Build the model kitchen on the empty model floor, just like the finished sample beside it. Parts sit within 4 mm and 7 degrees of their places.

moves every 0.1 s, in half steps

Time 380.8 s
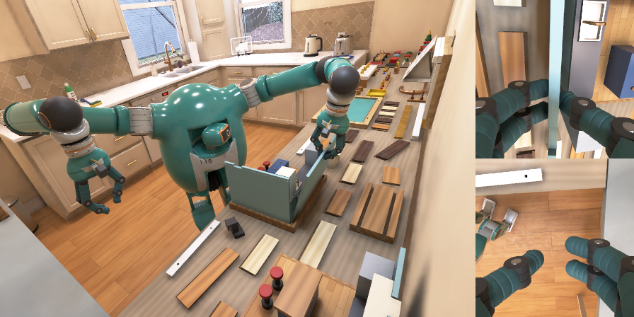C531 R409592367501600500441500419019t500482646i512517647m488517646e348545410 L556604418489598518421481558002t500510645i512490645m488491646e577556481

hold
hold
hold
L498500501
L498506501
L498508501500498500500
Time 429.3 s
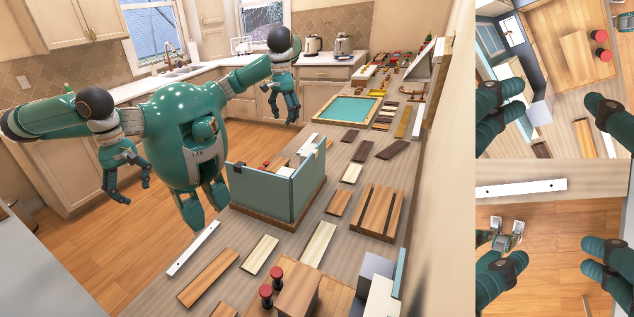C531 R423591376500600500441500419045t500468645i512531647m488531646e353546401 L526580445501600499452501588051t500535646i512466647m488466647e547543514

L411492544501548502500e501492512
L427498538501542502500
L446500527501530502500
L467504515502516503500
L485502506501506502500
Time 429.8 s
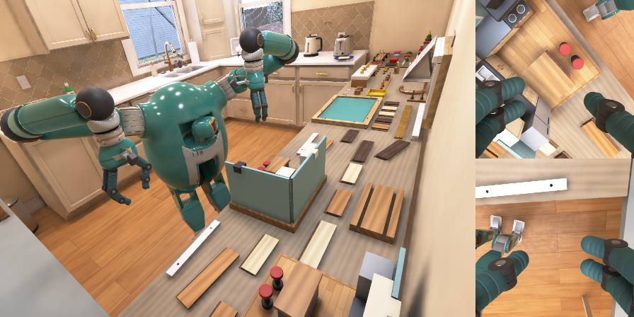C531 R423591376500600500441500419045t500468645i512531647m488531646e353546401 L509579454500600500483500599051t500535646i512466647m488466647e547541515

hold
hold
hold
hold
hold
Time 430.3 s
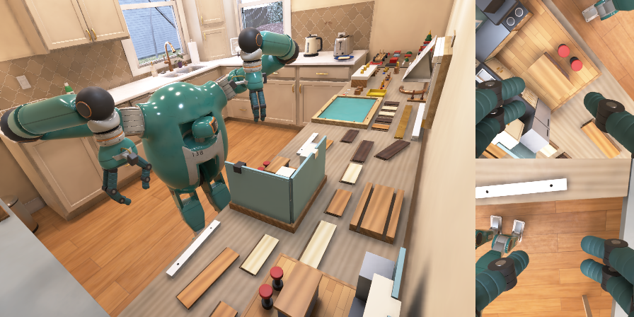C531 R423591376500600500441500419045t500468645i512531647m488531646e353546401 L508579454500600500484500599051t500535646i512466647m488466647e547541515

hold
hold
hold
hold
hold
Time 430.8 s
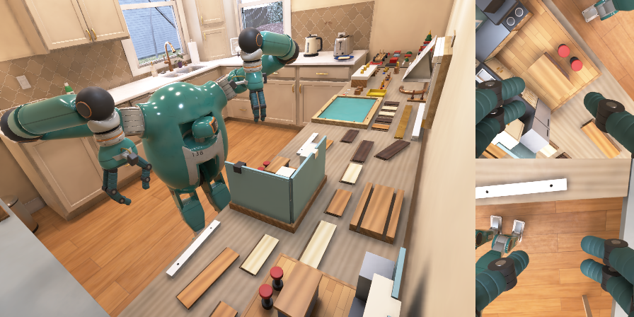C531 R423591376500600500441500419045t500468645i512531647m488531646e353546401 L508579454500600500483500599051t500535646i512466647m488466647e547541515

done
